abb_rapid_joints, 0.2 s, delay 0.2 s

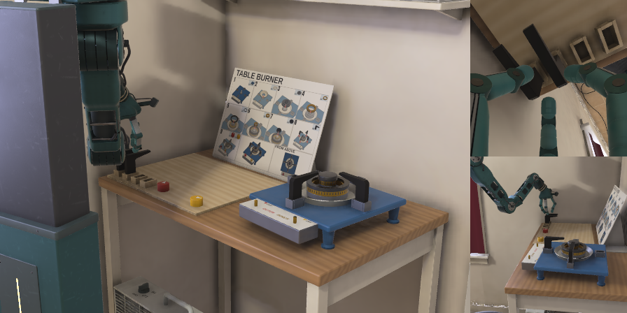R joints -41 30 98 -21 -87 -162, 499 293 106, 12 -3 -99, -96 -25 -11, 40, tips 0 -28 153, 25 14 152, -25 14 152. Torso joints 715. Base. Camera -923 -949 646, 81 50 -29, 52 -85 0
MoveAbsJ [-41.1,30.4,97.9,-21.5,-86.5,-161.6], vmax, fine, tool0;
g_MoveTo 39.8;
Set_thumb [0.0,-27.8,152.6];
Set_index [24.6,14.2,152.1];
Set_middle [-24.5,14.2,152.2];
Set_torso [714.8];
Set_base [0.0,0.0,0.0];

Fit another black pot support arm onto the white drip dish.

MoveAbsJ [-41.1,28.2,95.1,-21.7,-81.8,-159.8], vmax, fine, tool0;
g_MoveTo 40.5;
Set_thumb [0.0,-28.4,152.2];
Set_index [24.7,14.4,152.0];
Set_middle [-24.3,13.9,152.4];
Set_base [-0.1,0.0,0.0];
